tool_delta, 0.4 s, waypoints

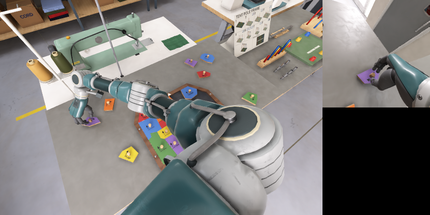R -377 659 321, 1 100 0, -50 0 -86, 22, tips 15 28 124, 24 66 125, 6 65 125, -10 40 66, -22 39 60. Base. Head -44 59. Camera 697, 0 86 51, 100 0 0

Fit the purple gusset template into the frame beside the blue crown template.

R500500514500500500491t500504500i500493500m500495500r500500500l500500500 B500500500
